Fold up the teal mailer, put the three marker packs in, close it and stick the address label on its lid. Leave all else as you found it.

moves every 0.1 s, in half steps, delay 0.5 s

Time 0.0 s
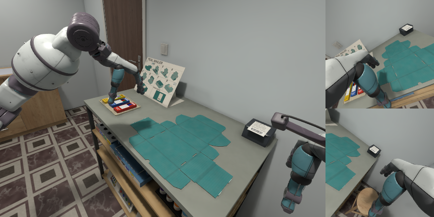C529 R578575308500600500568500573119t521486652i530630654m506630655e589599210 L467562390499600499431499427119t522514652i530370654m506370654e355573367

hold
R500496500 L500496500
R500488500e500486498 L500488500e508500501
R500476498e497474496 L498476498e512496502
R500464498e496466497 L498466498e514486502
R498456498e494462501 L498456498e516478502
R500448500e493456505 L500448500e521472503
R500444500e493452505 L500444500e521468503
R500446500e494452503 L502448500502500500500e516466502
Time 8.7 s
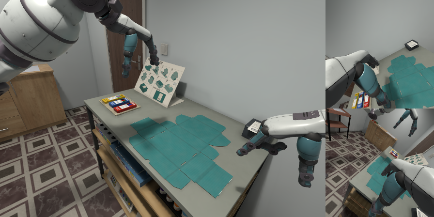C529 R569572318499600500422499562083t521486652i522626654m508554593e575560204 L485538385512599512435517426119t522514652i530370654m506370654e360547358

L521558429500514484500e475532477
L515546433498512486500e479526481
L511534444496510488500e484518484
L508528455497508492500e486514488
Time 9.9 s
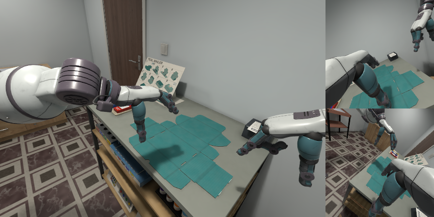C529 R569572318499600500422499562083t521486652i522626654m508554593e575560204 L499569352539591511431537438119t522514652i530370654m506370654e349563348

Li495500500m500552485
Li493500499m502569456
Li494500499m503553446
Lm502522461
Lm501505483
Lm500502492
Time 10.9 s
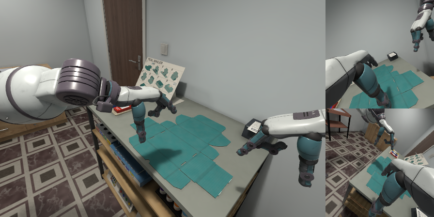C529 R569572318499600500422499562083t521486652i522626654m508554593e575560204 L499569352539591511431537438085t522514652i522371653m508445600e349563348

B501511498
B502515497
B502519497
B502523496
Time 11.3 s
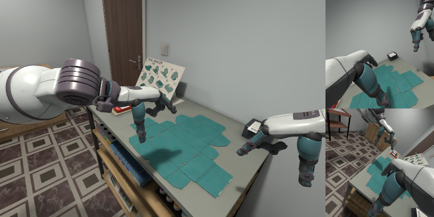C529 R569572318499600500422499562083t521486652i522626654m508554593e574560205 L499569352539591511431537438085t522514652i522371653m508446593e349563348

B502526496
B503529496
B504532495
B504535494
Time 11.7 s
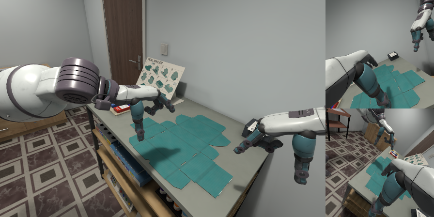C529 R567572321499600500422499563083t521486652i522626654m508554593e571560208 L497569356539591511430537439085t522514652i522371653m508446593e346563353

B504537494
B504538494
B504539494
B504540494
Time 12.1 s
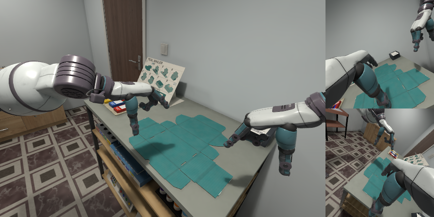C529 R561572328499600500423499563083t521486652i522626654m508554593e563560215 L491569363539591511430537440085t522514652i522371653m508446593e341563363

B504540494
B505540493
B505540493
B504539494
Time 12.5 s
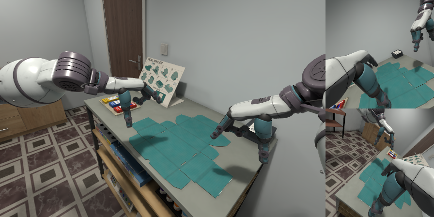C529 R553572337499600500424499565083t521486652i522626654m508554593e553560224 L484569374539591510429537441085t522514652i522371653m508446593e333563376

B504538494
B504536494
B503534495
B503531496
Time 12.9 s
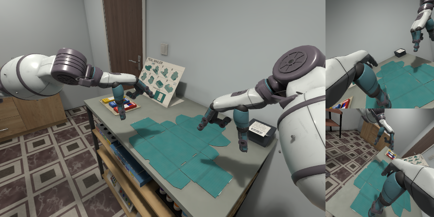C529 R544572347499600500425499566083t521486652i522626654m508554593e543560235 L476569385540591509427537442085t522514652i522371653m508446593e326563391

B503528496
B503525496
B502521496
B502518497
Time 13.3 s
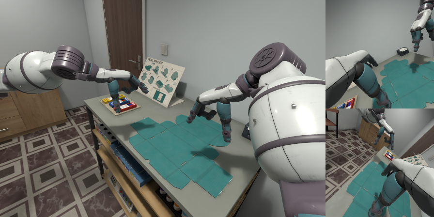C529 R537572357499600500426499568083t521486652i522626654m508554593e533560244 L469569396540591509426537443085t522514652i522371653m508446593e319563404

B501514498
B501510498
B501506499
hold
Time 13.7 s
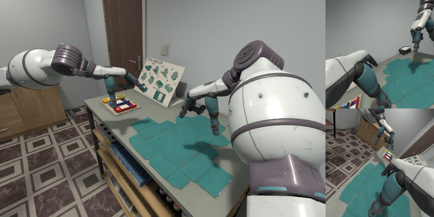C529 R531572365499600500427499568083t521486652i522626654m508554593e527560251 L464569404540591508426537444085t522514652i522371653m508446593e314563413

hold
hold
hold
hold
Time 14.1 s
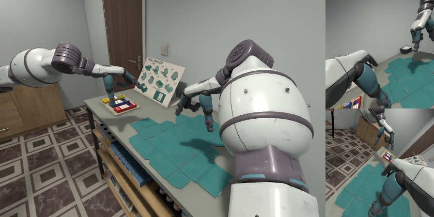C529 R529572368499600500427499569083t521486652i522626654m508554593e524560254 L462569408540591508425537445085t522514652i522371653m508446593e312563417

hold
hold
hold
hold
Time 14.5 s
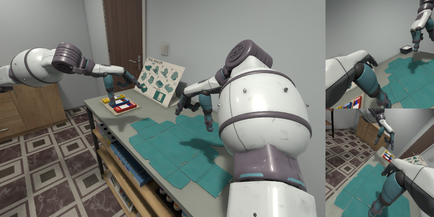C529 R529572368499600500427499569083t521486652i522626654m508554593e524560254 L462569408540591508425537445085t522514652i522371653m508446593e312563417

hold
hold
hold
hold
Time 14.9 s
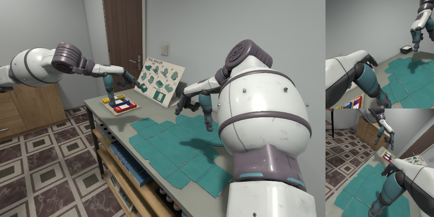C529 R529572368499600500427499569083t521486652i522626654m508554593e524560254 L462569408540591508425537445085t522514652i522371653m508446593e312563417

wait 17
R528500484496516499500t500502501i499498501 L518508526497504510500t500498501i500509502
R556502468494530499500t500505501i500494500 L535516552496510519500t500495501i500513502
R575506458492538499500t500508501i500491500 L547522566495512525500t500492501i500514501
R571514460492540499500t500510501i500490500 L547528562495512525500t500489501i500511500
R568516463492542497500t500511501i500491500 L542530561496512527500t500488501i500510500
R564520465492544497500i500490500 L540534559496514527500i500510500
R560526468492546497500t500505499i500490500 L538536556496514527500t500495498i500511500
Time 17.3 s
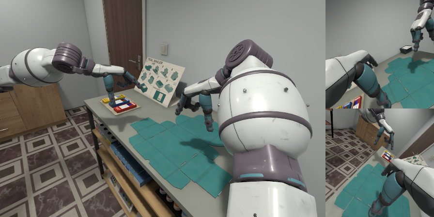C529 R532571366500600498433501574082t521487652i521624654m508554593e525560250 L464570411536593506423534446082t522513652i522376654m508446593e317562419

R559532470489548495500t500507499i500489500 L539544551496512527500t500494499i500506500
R553542475489550495500t500509499i500495500 L539548549496512527500t500492500i500505500
R550546481489554495500t500510500i500496500 L536552546496514529500t500490500
R541554489487556496500t500510500 L534556540494514531500t500490500
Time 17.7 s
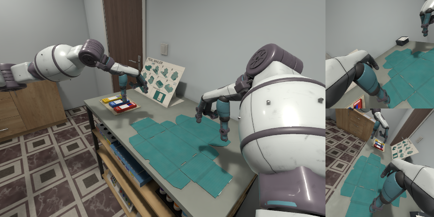C529 R547575358499600492456507590062t522500654i522611655m508554593e526559241 L472577424518598500413516453060t522499654i522392654m508446593e331561422

R534558496487556496500t500505500i500492500m500500499 L533558534496514529500t500494500i500507500m500500499
R523564505489554495500t500499500i500499500m500500501e494514501 L526560529497512523500t499500500i499500500m500500501e566494497
R516564514489550495500t500501500m500500501e493514509 L519560520498508516500t500499500m500500501
R510562515494532497500t500502500 L514554514t500498500i500497500
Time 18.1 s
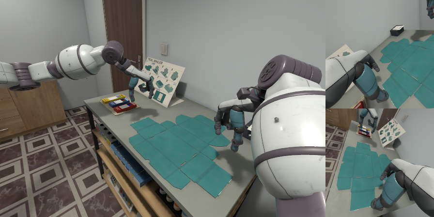C529 R558582352497599485490514598048t522509653i522600655m508554593e526560235 L479586434498600495408497462047t522491653i522401654m508446593e347560423

R508560513 L509554509
R505562509 L507556507502500500500
R505560507t500501500 L505554505
R504556503 L504548503
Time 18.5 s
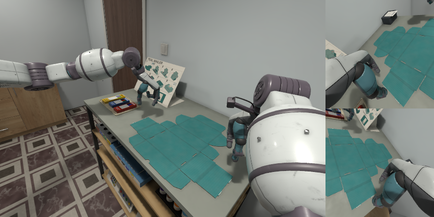C529 R565594351491597479529523593040t522515653i522596655m508554593e525563235 L485598441479597493407478471039t521485653i521404654m508446593e361559423

R502550502 L502542502
R500542502 L500536500
R500534502 L500530500
R500530500 L500528500
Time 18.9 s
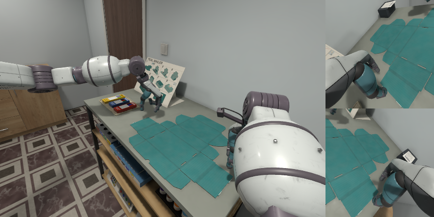C529 R566606353490597478538524589039t522517653i522598655m508554593e523567237 L486609443477597493407476472038t521483653i522402654m508446593e363563421

R500530498 L500526500
R500520498 L498520498
hold
Li500498501
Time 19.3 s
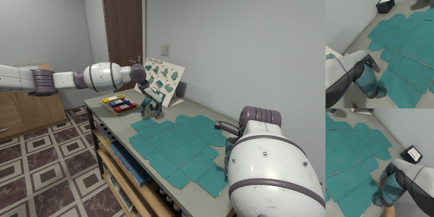C529 R567616354490597478538524589038t522517653i522598655m508554593e521571238 L487618443477597493407476472038t521483653i522402654m508446593e363566419

hold
R500514498 L498518498t500498500i500500501
R491512491i500502501 L489514493t500495500i501504500
R482508484 L482510484i501505500
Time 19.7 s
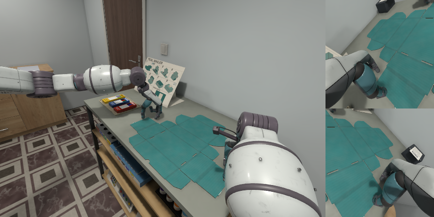C529 R567619354491597479538523590038t522517653i521598654m508554593e520572237 L487620443479598494407478471038t521482653i521403654m508446593e363567418

R470508474 L470510474t500496500i501505500
R461510467 L461508467t500496500i501505500e465498507
R456510459i501497500e498500456 L455508464t500501500i500500501
R454510458 L454508460t500494499i501507499m500500498
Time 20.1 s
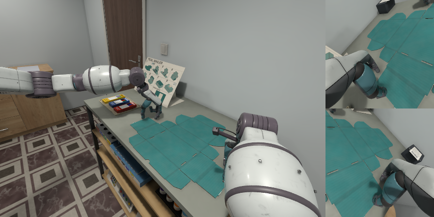C529 R567619354491598480539522590038t522517653i521598654m508554593e520572236 L487620443480598494407479471037t522482653i521403655m508446593e362567419

R454510458i502496500 L454508460t501484497i502517497m500501496
R459506463i501496500 L459504465t502474494i504527494
R480484483i501496500 L482476486t502478495i503522495m500500496
R504460503496496503500i501496500 L504446501498500498500t499513503i498487503m500500503
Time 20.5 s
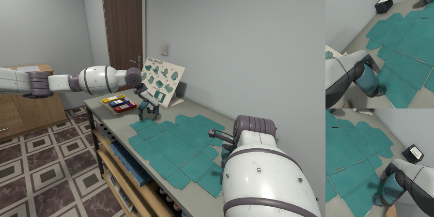C529 R561619349492598480539521590040t522517653i520602655m508554593e520573228 L481620437479598494407478471030t522476653i522407654m508446593e354567420

R516458528502478502500i500499500 L504434483503492479500m500500503
R512478545506458501500i500501500 L481442446509484459500
R496492561510446503500 L459454405511480448500m500499502
R484488575514440500500 L452460381509482448500
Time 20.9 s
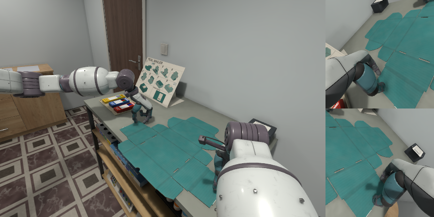C529 R553619341492598480539522589039t522517653i521599655m508554593e519573219 L472620430478597494407477472000t523457649i525427650m508447589e346568420

R473496582516440500500 L454480369508482455500e396534463
R471502587516440500500 L460494366509482459500
R473504582514440500500 L464504366507482463500
R474502576512440500500 L466508367507482465500
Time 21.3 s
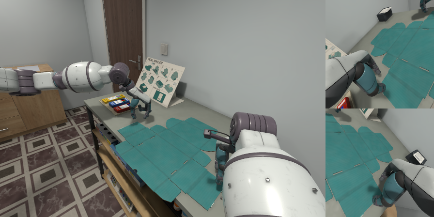C529 R555613348495598481520520596038t522518653i522597655m508554593e521571228 L472608424497600497407496464024t521473653i522410655m508446592e332568419

R474508566510438503500 L477512374506482469500
R477514557506440503500 L492518382506484473500e504604413
R485522542504448501500 L511530398506486483500e527598416
R494530527502458502500 L523544414505490491500e538588420
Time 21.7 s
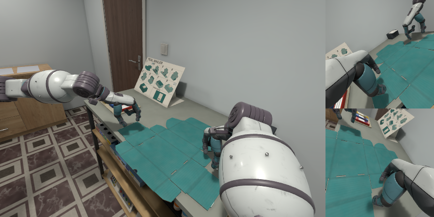C529 R550611365501600491477509597038t522518653i522597655m508554593e520572244 L464603398528596506416527453027t521475653i522409655m508446593e314578410

R499532510502474502500 L527556432503492496500e533574427
R498532502500490500500 L525566446503492496500e522558435
R500530498 L518566467e508538453
R500528500 L512558486e498520472
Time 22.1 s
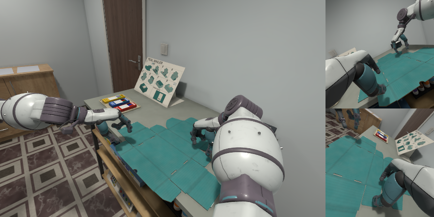C529 R545613379502600498439503579038t522518653i522597655m508554593e518569263 L462605374546588514430546445027t521475653i522409655m508446593e314598393

R500522500 L506538499
R500518500
Ri499502500
L502502502
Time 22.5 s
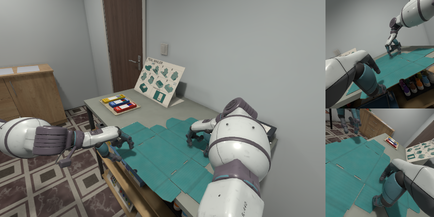C529 R544619381501600499427502568038t522518653i522597655m508554593e516569268 L467616362548585520435550442027t521475653i522409655m508446593e319610380

Ri499504501
hold
Ri499504501 L503500504
L504500503
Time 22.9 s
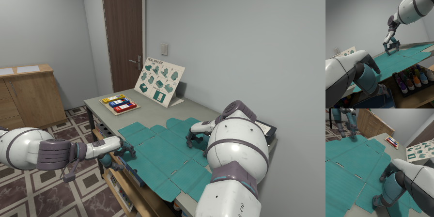C529 R544620381501600500427500568037t522518653i522596654m508554593e516570268 L468623361548585520436550442027t521475653i522409655m508446593e318611378

Ri499505500
hold
hold
R500518500t500498500i500508500 L516512502500494500500
R500520500t500497500 L531520502500490500500
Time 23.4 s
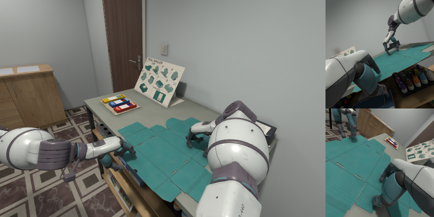C529 R544620381500600500427500568037t522518653i521596655m508554593e516570268 L468623361548585520435550442027t521475653i522409655m508446593e318611378

Ri500509501 L538516513500492500500
Ri499510501 L536500527e533502508
Rt500497500i499510501 L524484525e524494517
Rt500499500 L512470515e518492516
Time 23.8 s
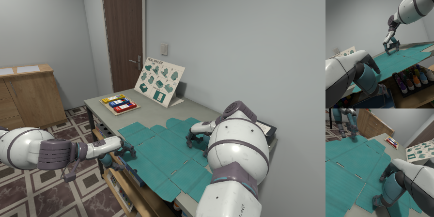C529 R544620381500600500427500568037t522518653i521597654m508554593e516570268 L469623361548585520436550442027t521475653i522409655m508446593e320612377

Rt500501500i499510500 L505448507e520492515
Rt500501500 L507426509e531490522
L514416514t500498500e542488525
Ri500511500 L521412519e550486528
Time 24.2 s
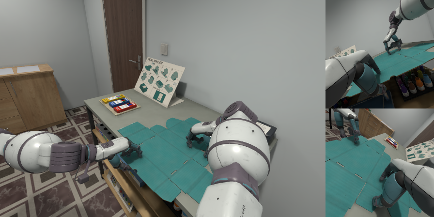C529 R544620381500600501427500568041t522515653i522598655m508554593e516570267 L476624364547585522438550439027t521475653i522409655m508446593e326614376

L526412525t500498499e557484531
L528418529t500497499e561480532
Ri499511500 L535422536e563478532
L540424541e565474534
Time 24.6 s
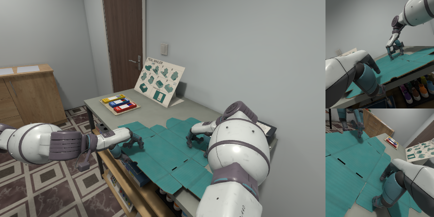C529 R544620381500600501427500568041t522515653i521599654m508554593e516570267 L477610366548585522438550439028t521476654i522409655m508446593e332613380

Ri499511500 L547432546e565472532
Ri499512500 L551436552t501498500e563470530
L554444555e558468529
L556452559e554468527
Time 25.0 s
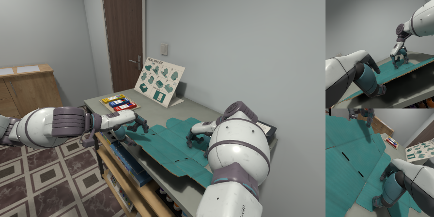C529 R544620381500600501427500568041t522516653i522599654m508554593e516570267 L483593371548585522438550440027t521475653i522409655m508446593e344609387

L561460561t501497500e552468523
L563466564e547470520
L561478563e540472515
L549488552e532480512
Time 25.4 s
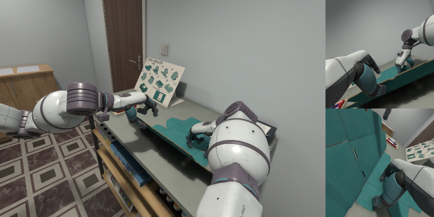C529 R544620381500600501427500568041t522516653i521600654m508554593e516570267 L493579381547585522438550440027t521475653i522409655m508446593e356603393

L515498518e508496503
L479508481e485512494
Rt499500500 L456516457t500499500e468520486
L449522450e462524485
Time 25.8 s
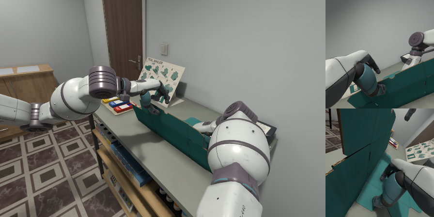C529 R544620381500600501427500568041t522516653i521600654m508554593e516570267 L505572393547586522438550440026t522474653i522409655m508446593e366596397

L449532450e459526481
R496518503 L451538452e457528480
R494500503498496500500i501509500 L453544454t499500500e457526478
R488476500500492500500 L456548455e455526478
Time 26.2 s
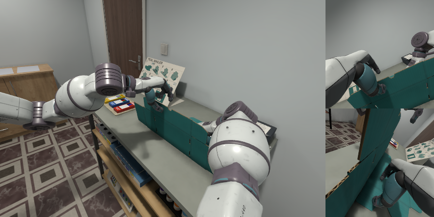C529 R544620381500600501427500568041t522516653i521601654m508554593e516570267 L503573391547585522438550440025t522473653i522409655m508446593e365597397

R477450493504492497500t501502500i501502500 L458552459e452526476
R463436483509496493500t501512499i501485500m500500497 L458554459e450524472
R442458471513498488500t501500500i500499500m500500499 L460560459t500501500e448522473
R425486468516500486500t500497500i499499500e500532411 L465564462e448520473
